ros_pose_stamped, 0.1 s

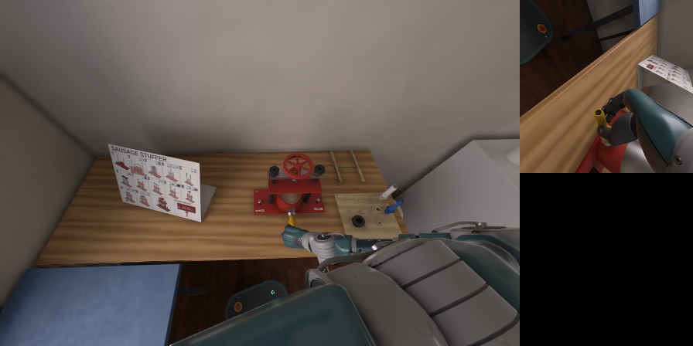R 285 -234 62, 49 -37 -79, 28 92 -25, 11, tips 16 33 124, 24 60 126, 7 58 125, -10 43 56, -22 41 51. Base. Camera 118 -29 839, 53 -18 -83, -33 -94 0
pose: {position: {x: 0.2848, y: -0.2342, z: 0.0622}, orientation: {x: 0.101, y: 0.941, z: -0.165, w: 0.279}}
gripper: {position: 0.0111}
thumb: {thumb_x: 0.0159, thumb_y: 0.0329, thumb_z: 0.1242}
index: {index_x: 0.0243, index_y: 0.0596, index_z: 0.1257}
middle: {middle_x: 0.0066, middle_y: 0.0585, middle_z: 0.1247}
ring: {ring_x: -0.0105, ring_y: 0.0429, ring_z: 0.0558}
little: {little_x: -0.0220, little_y: 0.0415, little_z: 0.0511}
base: {forward: 0.0000, left: 0.0000, turn_left: 0.000}

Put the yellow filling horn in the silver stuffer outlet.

pose: {position: {x: 0.2842, y: -0.2338, z: 0.0566}, orientation: {x: 0.104, y: 0.929, z: -0.172, w: 0.310}}
gripper: {position: 0.0000}
thumb: {thumb_x: 0.0190, thumb_y: 0.0579, thumb_z: 0.1142}
index: {index_x: 0.0210, index_y: 0.0435, index_z: 0.1195}
middle: {middle_x: 0.0057, middle_y: 0.0494, middle_z: 0.1206}
ring: {ring_x: -0.0102, ring_y: 0.0425, ring_z: 0.0560}
little: {little_x: -0.0213, little_y: 0.0407, little_z: 0.0517}
base: {forward: 0.0000, left: -0.0002, turn_left: 0.000}
